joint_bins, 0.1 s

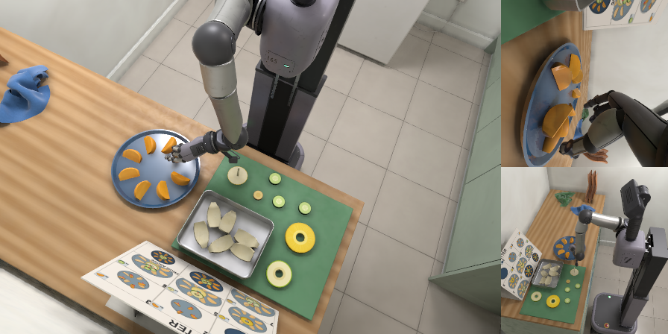R joints 117 -11 21 113 82 77 -61, 418 -170 67, -16 -73 -67, 93 -34 15, 47, tips 13 -1 104, 13 81 105, 5 36 62, -9 34 55. Torso joints 828. Base. Camera 800 160 1016, -42 -11 -90, -44 89 10

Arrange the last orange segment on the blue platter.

128 128 128 128 128 128 128 151 128 128 128 128 128 128 128 128 128 128 128 128 128 128 128 128
